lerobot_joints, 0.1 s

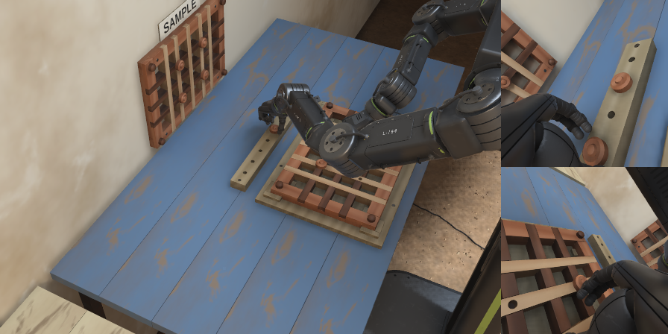R joints 49 38 -96 126 12 -67 66, 353 -20 87, 0 1 -100, 83 57 0, 39, tips 12 13 105, 20 65 106, 6 65 105, -8 34 55, -18 33 50. L joints 49 3 -68 56 34 -46 20, 592 -63 43, 0 0 -100, -83 55 0, 39, tips 13 -14 105, 19 -65 105, 5 -65 105, -8 -34 55, -18 -33 50. Torso joints 840. Base. Camera 119 1073 1102, 31 -64 -71, -89 -45 1
{"right_j1.pos": 49.4, "right_j2.pos": 37.5, "right_j3.pos": -95.8, "right_j4.pos": 125.8, "right_j5.pos": 12.3, "right_j6.pos": -66.9, "right_j7.pos": 65.9, "right_grip.pos": 48, "right_thumb_x.pos": 12.2, "right_thumb_y.pos": 13.5, "right_thumb_z.pos": 104.5, "right_index_x.pos": 19.9, "right_index_y.pos": 65.0, "right_index_z.pos": 105.7, "right_middle_x.pos": 5.7, "right_middle_y.pos": 65.2, "right_middle_z.pos": 105.3, "right_ring_x.pos": -8.0, "right_ring_y.pos": 33.8, "right_ring_z.pos": 55.2, "right_little_x.pos": -17.9, "right_little_y.pos": 32.9, "right_little_z.pos": 49.9, "left_j1.pos": 49.1, "left_j2.pos": 3.0, "left_j3.pos": -67.7, "left_j4.pos": 55.9, "left_j5.pos": 33.8, "left_j6.pos": -45.6, "left_j7.pos": 20.3, "left_grip.pos": 48, "left_thumb_x.pos": 12.7, "left_thumb_y.pos": -13.6, "left_thumb_z.pos": 104.7, "left_index_x.pos": 19.5, "left_index_y.pos": -64.9, "left_index_z.pos": 105.3, "left_middle_x.pos": 5.0, "left_middle_y.pos": -64.9, "left_middle_z.pos": 104.9, "left_ring_x.pos": -8.4, "left_ring_y.pos": -33.5, "left_ring_z.pos": 55.2, "left_little_x.pos": -18.0, "left_little_y.pos": -32.8, "left_little_z.pos": 49.8, "t1.pos": 839.8, "forward.pos": 0.0, "left.pos": 0.0, "turn_left.pos": 0.0}

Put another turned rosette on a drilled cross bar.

{"right_j1.pos": 49.4, "right_j2.pos": 37.5, "right_j3.pos": -95.8, "right_j4.pos": 125.7, "right_j5.pos": 12.3, "right_j6.pos": -66.9, "right_j7.pos": 65.9, "right_grip.pos": 49, "right_thumb_x.pos": 12.3, "right_thumb_y.pos": 13.6, "right_thumb_z.pos": 104.5, "right_index_x.pos": 19.9, "right_index_y.pos": 64.8, "right_index_z.pos": 105.7, "right_middle_x.pos": 5.7, "right_middle_y.pos": 65.1, "right_middle_z.pos": 105.3, "right_ring_x.pos": -8.0, "right_ring_y.pos": 33.8, "right_ring_z.pos": 54.5, "right_little_x.pos": -17.7, "right_little_y.pos": 32.9, "right_little_z.pos": 50.0, "left_j1.pos": 48.8, "left_j2.pos": 2.6, "left_j3.pos": -67.8, "left_j4.pos": 54.7, "left_j5.pos": 33.7, "left_j6.pos": -44.6, "left_j7.pos": 20.0, "left_grip.pos": 48, "left_thumb_x.pos": 12.7, "left_thumb_y.pos": -13.7, "left_thumb_z.pos": 104.7, "left_index_x.pos": 19.4, "left_index_y.pos": -64.9, "left_index_z.pos": 105.2, "left_middle_x.pos": 5.0, "left_middle_y.pos": -64.9, "left_middle_z.pos": 104.9, "left_ring_x.pos": -8.5, "left_ring_y.pos": -33.6, "left_ring_z.pos": 54.5, "left_little_x.pos": -17.4, "left_little_y.pos": -32.9, "left_little_z.pos": 49.1, "t1.pos": 839.9, "forward.pos": -0.1, "left.pos": -0.1, "turn_left.pos": 0.0}
